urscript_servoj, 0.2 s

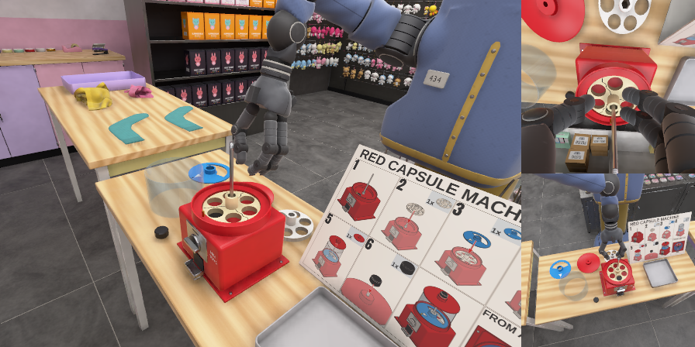R joints 119 33 -112 120 -70 1 79, 724 -102 964, 30 3 -95, -12 99 0, 36, tips 0 -30 177, 15 29 178, -15 29 178. Torso joints 581. Camera 1028 379 1243, -50 -72 -48, -84 55 4
servoj([2.0823, 0.5729, -1.9570, 2.1013, -1.2192, 0.0165, 1.3774])
rq_move(194)
set_thumb([0.000, -0.030, 0.177])
set_index([0.015, 0.029, 0.178])
set_middle([-0.015, 0.029, 0.178])
set_torso([0.581])

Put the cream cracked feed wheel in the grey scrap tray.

servoj([2.0661, 0.5345, -1.9636, 2.0260, -1.2027, 0.0231, 1.3460])
set_thumb([0.000, -0.030, 0.176])
set_middle([-0.015, 0.028, 0.178])
set_torso([0.580])
